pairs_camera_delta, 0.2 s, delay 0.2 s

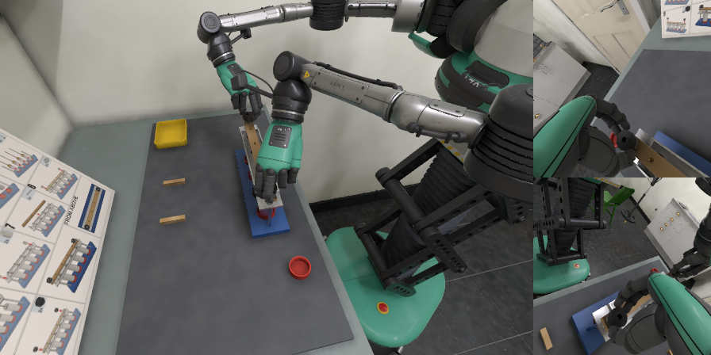R -53 -177 721, 1 70 71, 70 50 -51, 26, tips 15 26 124, 24 67 125, 6 67 125, -10 43 56, -22 41 51. L 6 19 529, -1 70 72, 28 -69 67, 26, tips 14 -25 124, 24 -67 125, 6 -66 124, -10 -43 56, -22 -41 51. Base. Camera 551, 0 -70 -71

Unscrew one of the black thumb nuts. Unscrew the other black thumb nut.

R: position x=+1 y=+0 z=+1 rotation rx=+0.6 ry=+28.4 rz=+29.3 grip=+10 thumb thumb_x=+0 thumb_y=-5 thumb_z=+0 index index_x=+0 index_y=+5 index_z=+0 middle middle_x=+0 middle_y=+5 middle_z=+0 ring ring_x=+0 ring_y=-2 ring_z=+4 little little_x=+0 little_y=-2 little_z=+4 | L: position x=-1 y=+0 z=+0 rotation rx=-0.1 ry=+28.5 rz=+29.1 grip=+11 thumb thumb_x=+1 thumb_y=+6 thumb_z=+0 index index_x=+0 index_y=-5 index_z=+0 middle middle_x=+0 middle_y=-5 middle_z=+0 ring ring_x=+0 ring_y=+1 ring_z=+3 little little_x=+0 little_y=+2 little_z=+4 | base forward=+0 left=+0 turn_left=+0.0
